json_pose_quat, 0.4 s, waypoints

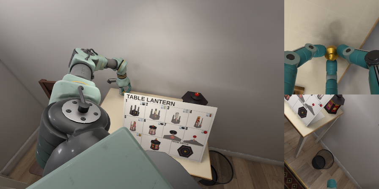R 380 -260 418, 34 78 -52, 92 -39 2, 142, tips 0 -82 147, 71 41 147, -71 41 147. L 371 663 33, 1 1 -100, -1 100 1, 17, tips 0 17 147, 15 -10 147, -13 -7 146. Base. Head 52 47. Camera 73 65 715, 41 54 -73, 79 -61 0
{"right": {"position": [0.380, -0.260, 0.418], "rotation": [0.264, -0.725, -0.486, -0.410], "gripper": 0.142, "thumb": [0.000, -0.082, 0.147], "index": [0.071, 0.041, 0.147], "middle": [-0.071, 0.041, 0.147]}, "left": {"position": [0.371, 0.663, 0.033], "rotation": [0.006, -0.003, 1.000, 0.007], "gripper": 0.017, "thumb": [0.000, 0.017, 0.147], "index": [0.015, -0.010, 0.147], "middle": [-0.013, -0.007, 0.146]}, "base": [0.000, 0.000, 0.000], "head": [0.913, 0.821]}

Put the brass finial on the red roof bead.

{"right": {"rotation": [0.264, -0.725, -0.486, -0.411]}, "left": {"position": [0.417, 0.593, 0.097], "rotation": [0.005, -0.055, 0.998, 0.006], "gripper": 0.002, "thumb": [0.000, 0.010, 0.143], "index": [0.005, -0.002, 0.142], "middle": [-0.007, -0.004, 0.142]}}
